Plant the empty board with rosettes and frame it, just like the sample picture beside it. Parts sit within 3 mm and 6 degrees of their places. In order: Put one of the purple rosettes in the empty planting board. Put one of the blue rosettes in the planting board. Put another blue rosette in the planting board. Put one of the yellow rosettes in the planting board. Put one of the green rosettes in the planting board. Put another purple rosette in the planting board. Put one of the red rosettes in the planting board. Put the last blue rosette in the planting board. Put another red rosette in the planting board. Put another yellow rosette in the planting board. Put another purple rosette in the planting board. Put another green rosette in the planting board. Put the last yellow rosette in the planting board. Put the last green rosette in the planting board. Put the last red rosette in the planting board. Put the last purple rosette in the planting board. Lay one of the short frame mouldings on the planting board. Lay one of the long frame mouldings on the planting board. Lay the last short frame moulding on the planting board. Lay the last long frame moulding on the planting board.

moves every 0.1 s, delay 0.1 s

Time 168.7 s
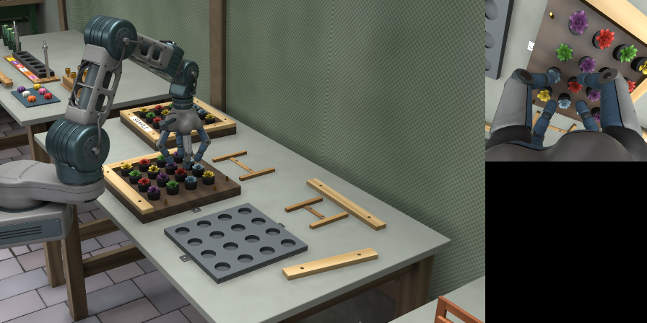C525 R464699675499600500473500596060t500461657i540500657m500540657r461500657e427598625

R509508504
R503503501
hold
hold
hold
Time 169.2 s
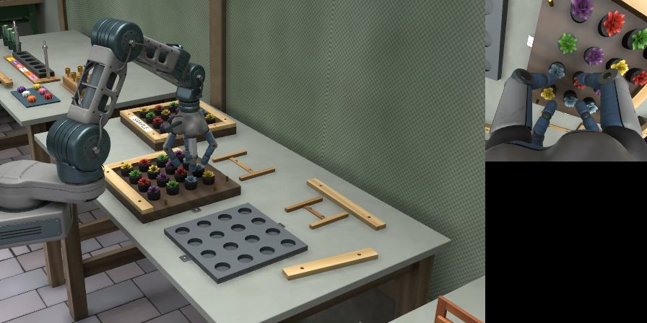C525 R468702678500600500480500598060t500461657i540500657m500540657r461500657e430601629

B498500496
B493500485
B485500470
R500499498 B478501455
B473501444
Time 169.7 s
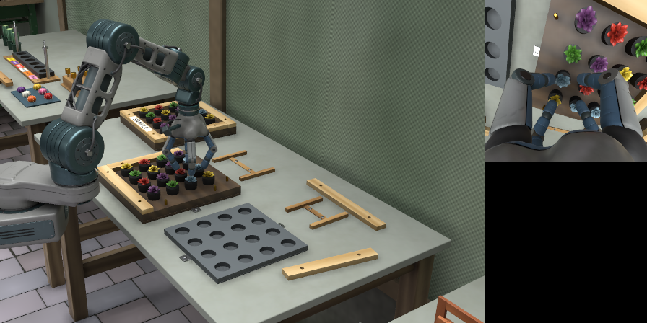C525 R468703669500600500486500599060t500461657i540500657m500540657r461500657e428601624

B469502437
R500500500 B467502432
R500500499500501500500 B465502430
B465502432
B468502435
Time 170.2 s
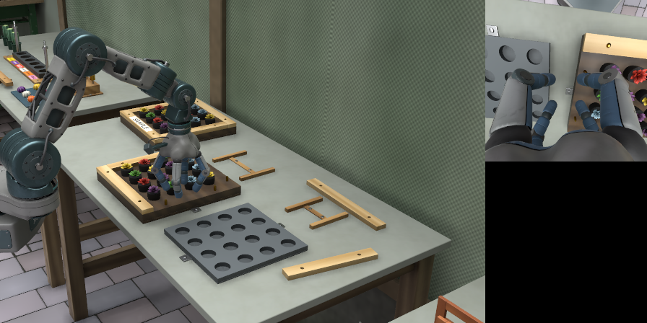C525 R464703633500600500512500599060t500461657i540500657m500540657r461500657e414601601

R500499501 B472502442
B476501453
B482501466
R500500502 B489501479
hold
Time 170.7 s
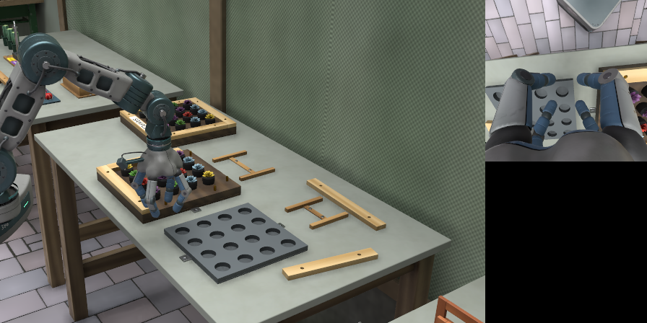C525 R454702609500600500531500595060t500461657i540500657m500540657r461500657e397601585

R501501501500499500500 B505500499
B515500499
R501501500 B525500497
B534500495
B542500493
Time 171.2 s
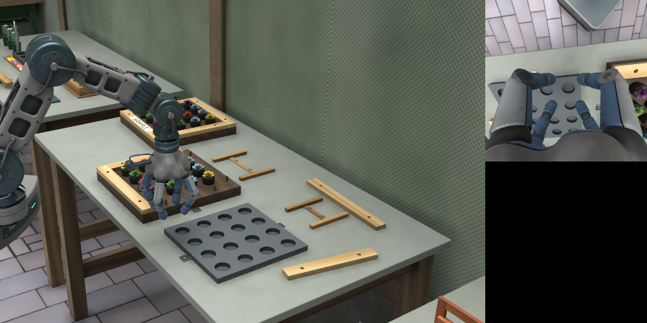C525 R462702607501600500531500595060t500461657i540500657m500540657r461500657e402601584

B549500492
B555500492
B560500491
B563499491
B566499491
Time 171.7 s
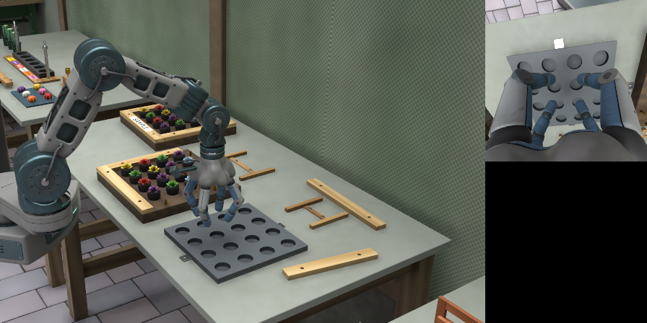C525 R491702598500600500533500594060t500461657i540500657m500540657r461500657e429601577

B567500493
B566500494
B564500492
B560499491
B555499493
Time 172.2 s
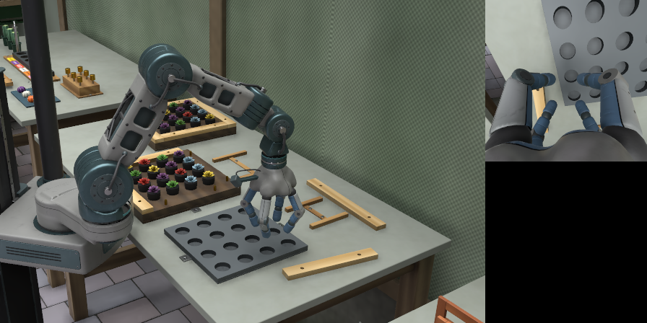C525 R527702586500600500536500593060t500461657i540500657m500540657r461500657e465601566

B550500495
B543500497
B534500496
B525500496
B517500498
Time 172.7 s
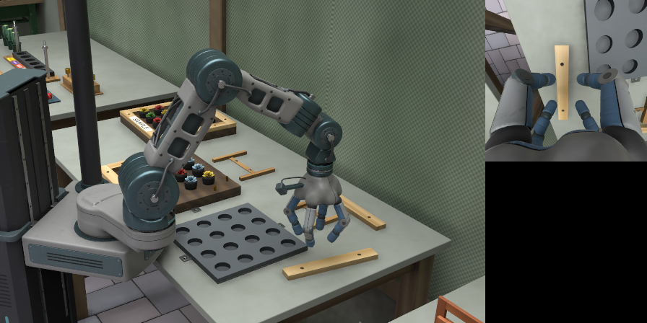C525 R550703577500600500538500593060t500461657i540500657m500540657r461500657e490601558

hold
hold
hold
hold
hold
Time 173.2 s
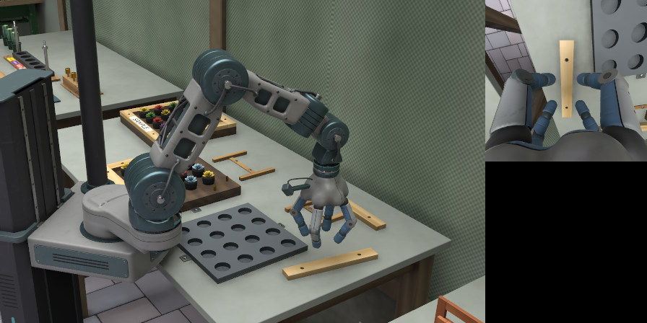C525 R553702576500600500538500592060t500461657i540500657m500540657r461500657e493601557

hold
R500510501t500496500i503500500m500503500r496500500 B500500500
R501521501
R501527501
R501526501
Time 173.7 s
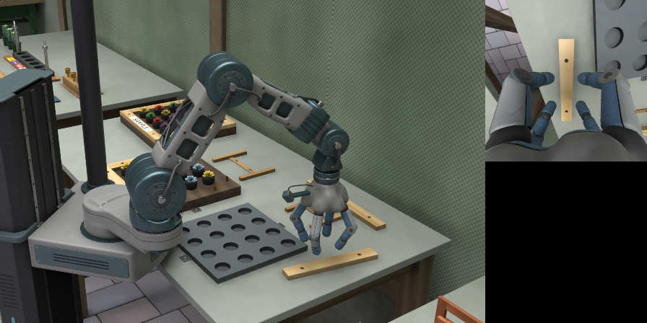C525 R553708576500600500538500592065t500458657i542500657m500542657r458500657e496602558

R501525501
R501525501
R501520501
R500514500
R500510500
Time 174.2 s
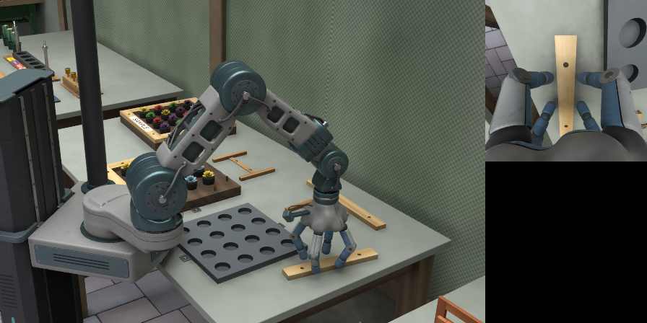C525 R554720577500600500538500592066t500457657i543500657m500542657r457500657e502607560

R500509500
R500506500
hold
hold
hold
Rt500505500i496500500m500496500r504500500
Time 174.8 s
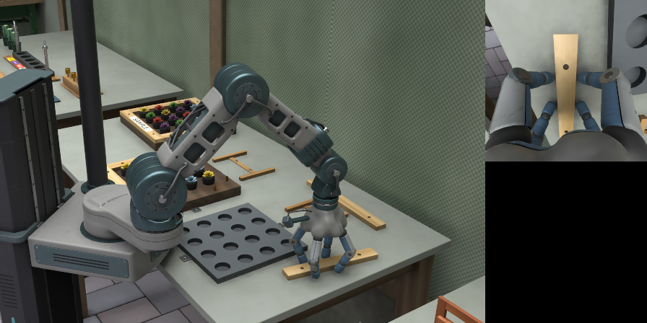C525 R554723577500600500538500592066t500457657i542500657m500542657r457500657e504609561

hold
Ri496500500
Rt500505500i496500500m500496500r504500500
Rt500505500i496500500m500496500r504500500
Ri496500500
Rt500499500i496500500m500496500r504500500
Rt500499500i501500500m500501500r504500500
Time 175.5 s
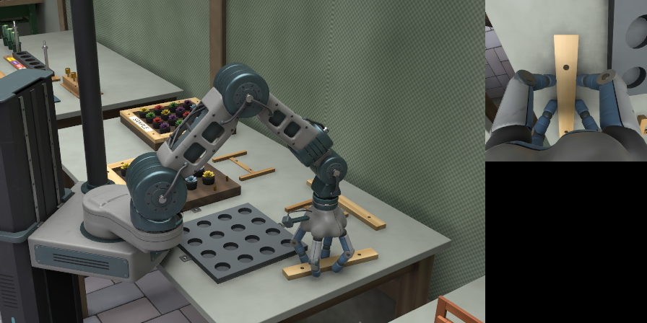C525 R554723577500600500538500592053t500464658i536500657m500536657r464500657e504609561

Rt500501500i499500500m500499500r499500500
Rt500508498i491500498m500492498r508500498
R500500500t500513496i481500494m500482494r517500494
Rt500516494i476500491m500477491r523500491
R500498500
R500487500
R500473500
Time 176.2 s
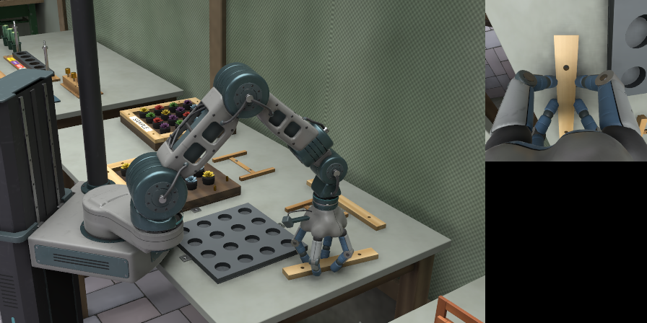C525 R554723577500600500538500592048t500467657i534500657m500534657r467500657e503609560

R499459501
R497452505500499500500
R487460519
R477475534500498501500
R470489543500497501500
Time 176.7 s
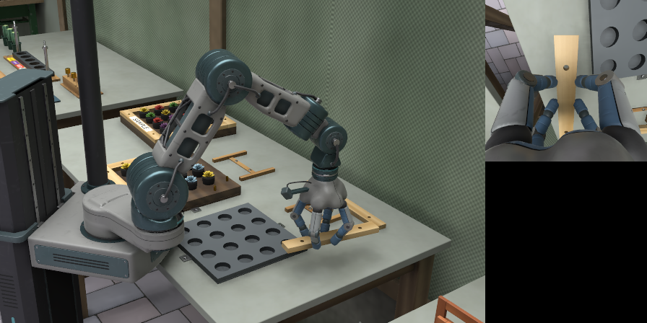C525 R551704580501600500538500593048t500467657i534500657m500534657r467500657e494600559

R468496545500497500500
R466499545500497500500
R465500544500497500500
R463500542500497501500
R461500541
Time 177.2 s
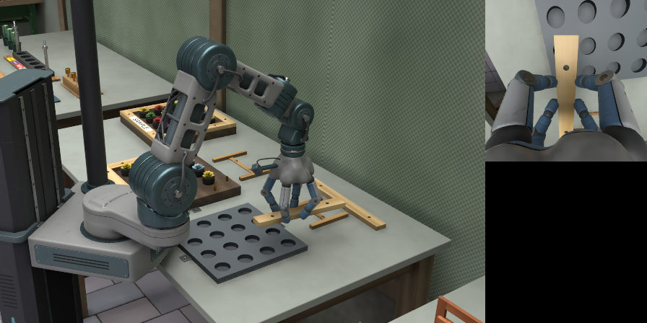C525 R534701603501600500533500594048t500467657i534500657m500534657r467500657e485596567

R460500539501498500500
R459500538501497500500
R457500536500497501500
R456500535500497501500e491500512
R455500533500497500500e489503513
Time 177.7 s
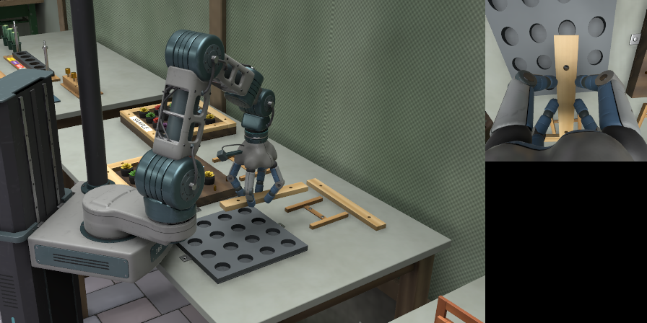C525 R512701623500600500529500596048t500467657i534500657m500534657r467500657e479594574

R454499530500497500500e490501514
R452499529501497501500
R452500528501497501500
R451500526
R450501524500498500500
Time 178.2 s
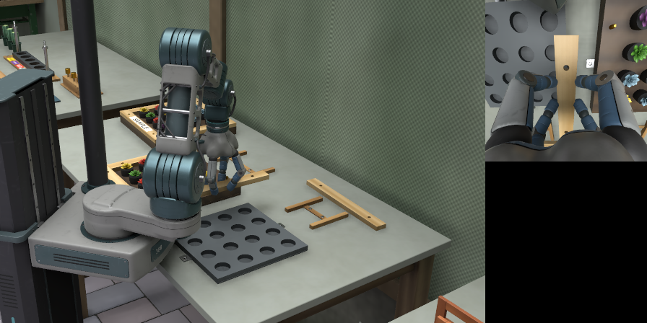C525 R487701639500600500524500597048t500467657i534500657m500534657r467500657e474594582

R451505523500497500500
R455510520500497501500
R471517512
R489521504
R499515500
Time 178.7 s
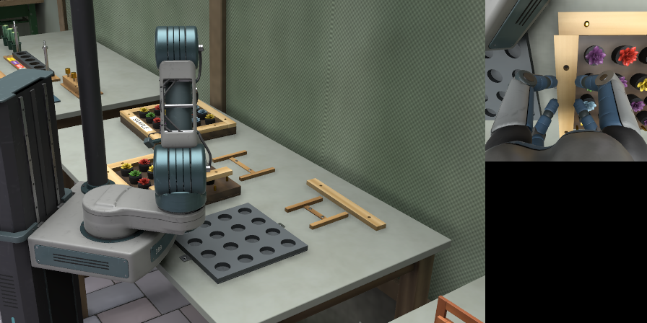C525 R464706649500600499520501598048t500467657i534500657m500534657r467500657e469596593

R501506499501500500500
hold
hold
hold
R501501500
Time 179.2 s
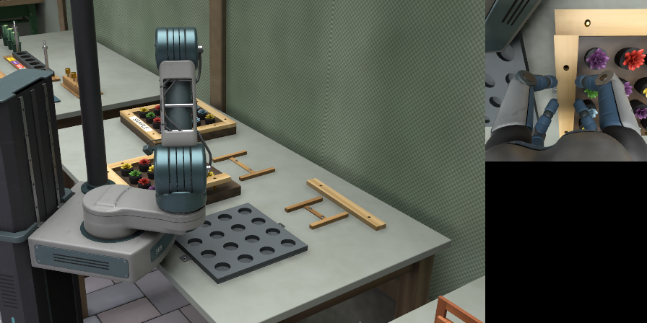C525 R463710649500600500520500598048t500467657i534500657m500534657r467500657e468597595

R501503500t500513495i478501490m499479491r520501492
R501505500501499500500
R501505500
R500505499
R500505500
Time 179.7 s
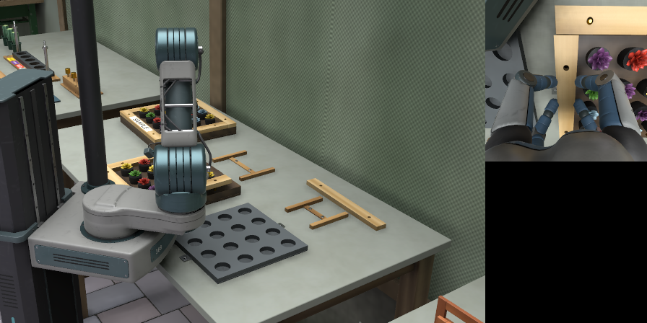C525 R464712649500600501519499598048t500467657i533500657m500534657r467500657e468598596

R500506500
R500506499
R500506499
R500506499
R500505499
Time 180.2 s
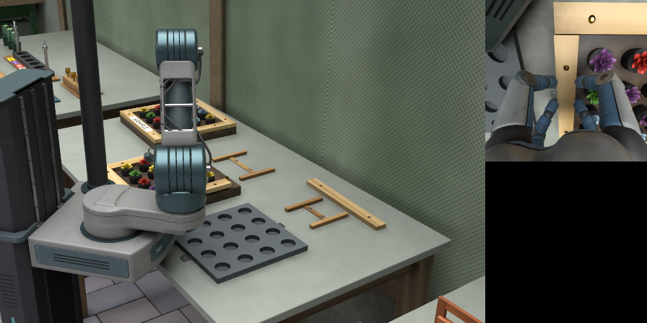C525 R464715649500600501520499598047t500467657i533500657m500533657r467500657e468598598

R500504500
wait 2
Rt500512496i480501492m499481493r518501493
Rt500505498i491500497m499491497r508500497
Rt500499500i501500500m500501500r499500500
Rt500497500i503500500m500503500r497500500
Rt500497500i503500500m500503500r497500500
hold
R500499499
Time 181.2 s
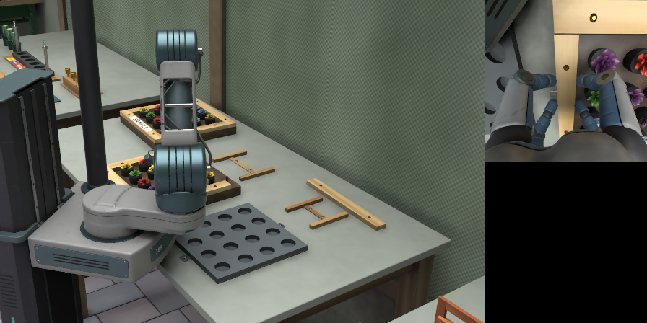C525 R464716649500600501520499598054t500464657i536500657m500537657r463500657e468599599

R500487499i501500500
R501471500
R514466500500495500500
R531472500500489500500t500499500i501500500m500501500r499500500
R545484501499484500500t500498500r498500500
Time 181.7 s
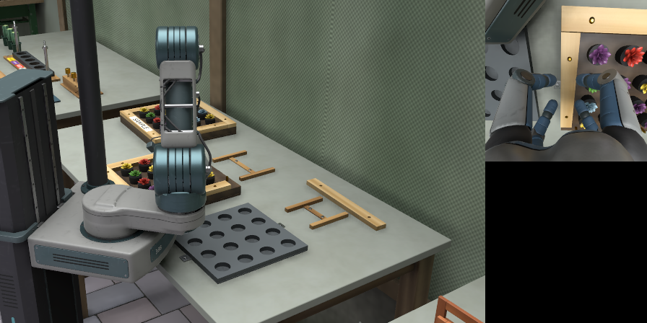C525 R468705649500600501514499599055t500463657i538500657m500537657r463500657e469596593

R551493500499482500500t500498501i502500501m500502501r498500501
R553499500500482500500
R554500500500482499500
R553500500500481499500
R553500501500481499500
